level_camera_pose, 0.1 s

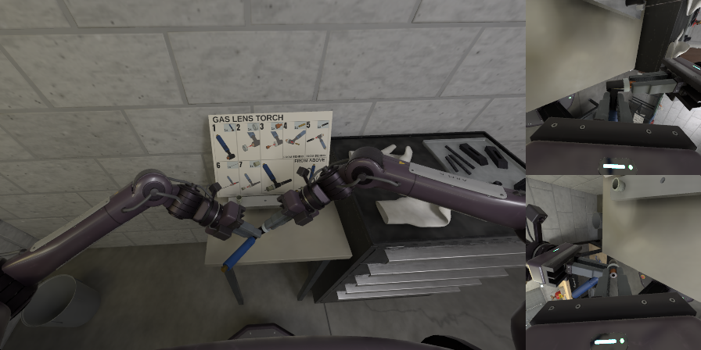R 24 520 275, -71 69 -15, 66 72 20, 12. L -23 535 251, 76 64 -9, 64 -77 0, 13. Base. Camera 651, 0 75 66, 100 0 0
R506630319429569485566572520012 L494634313576564491564423500013 B500500500

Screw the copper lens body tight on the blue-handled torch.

R506630319429569486571567476009 L494634313577564491564423500000
